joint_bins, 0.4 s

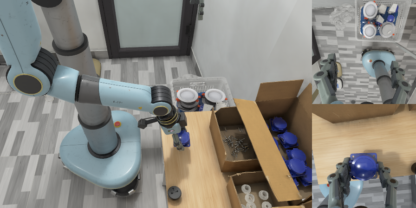R joints -9 8 82 7 -54 4, 369 -303 806, 34 -2 -94, -7 -100 0, 55. L joints 23 0 73 0 -96 0, 501 241 955, 0 0 -100, 0 -100 0, 104. Torso joints 680. Camera 249 -706 1541, 5 61 -79, 100 -7 1

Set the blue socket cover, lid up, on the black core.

118 173 123 179 142 118 113 128 128 128 128 128 128 255 128
